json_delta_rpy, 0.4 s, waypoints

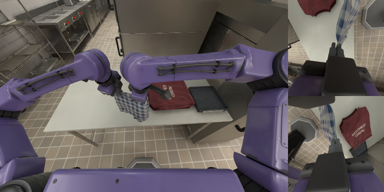R 392 1 339, 31 -6 -95, 91 -29 31, 3. L 437 125 321, 28 -13 -95, -91 29 -31, 6. Base. Head 0 52. Camera 127 0 688, 62 0 -79, 0 -100 0

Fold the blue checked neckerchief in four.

{"right": {"position": {"x": -0.7, "y": 0.0, "z": 0.2}, "rotation": {"roll": 0.0, "pitch": -0.1, "yaw": 0.0}, "grip": 0.04}, "left": {"position": {"x": -0.9, "y": 0.1, "z": 0.4}, "grip": 0.05}, "base": {"forward": 0.6, "left": 0.1, "turn_left": 12.4}}
